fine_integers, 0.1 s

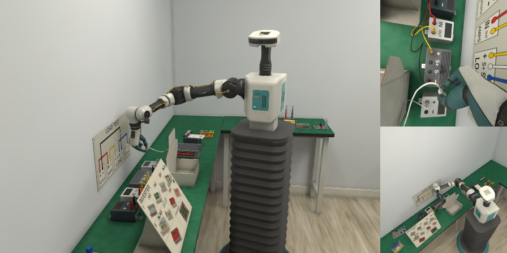R 280 -606 210, -61 22 -76, 75 -17 -64, 1, tips 14 36 124, 16 58 126, 7 45 63, -10 42 56, -22 42 51. Base. Camera 1877 405 920, -87 -40 -30, -41 91 -1
27986,-60567,20996,-19833,-15315,4906,58,1375,3557,12403,1579,5752,12569,654,4478,6316,-1026,4247,5617,-2191,4162,5123,0,0,0

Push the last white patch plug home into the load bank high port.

28676,-60183,19863,-19958,-15591,4337,44,1457,4365,12155,1678,4855,12265,650,4482,6335,-1073,4299,5621,-2148,4159,5132,-3,20,1
